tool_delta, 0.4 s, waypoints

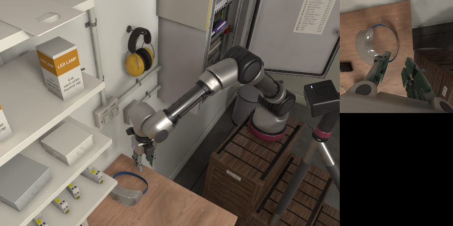R -61 954 750, -1 100 1, 84 1 54, 40. Camera 1106, 3 68 74, 100 -4 0

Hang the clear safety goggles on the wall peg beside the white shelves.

R499499538500499500500
